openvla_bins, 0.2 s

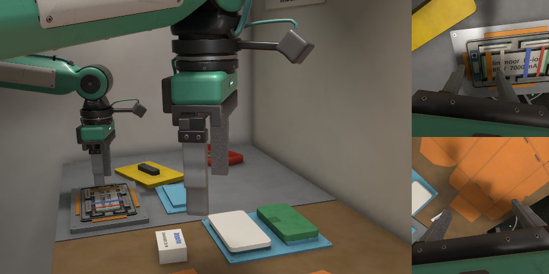R 5 48 469, 3 97 24, -21 24 -95, 110. L -228 86 961, 3 97 24, 0 24 -97, 56. Base. Camera 353, -3 -97 -24

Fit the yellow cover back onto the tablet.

128 128 128 128 128 128 255 138 124 142 130 155 133 130 128 128 128
